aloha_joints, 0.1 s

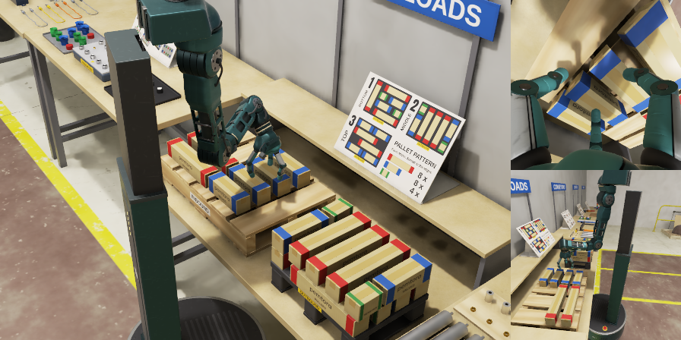R joints -45 3 100 -42 -110 -87, 339 162 218, 0 -1 -100, -50 87 -1, 93, tips 0 -55 153, 48 27 153, -47 27 153. Torso joints 767. Base. Camera -315 -1627 1520, 27 78 -56, 95 -33 -1
[-0.791, 0.057, 1.742, -0.729, -1.920, -1.519, 0.63, 0.000, -0.055, 0.153, 0.048, 0.027, 0.153, -0.047, 0.027, 0.153, 0.767, 0.000, 0.000, 0.000]

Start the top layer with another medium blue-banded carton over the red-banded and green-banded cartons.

[-0.927, 0.071, 1.684, -0.707, -1.870, -1.498, 0.64, 0.000, -0.056, 0.153, 0.048, 0.028, 0.153, -0.048, 0.028, 0.153, 0.767, 0.000, 0.000, -0.001]
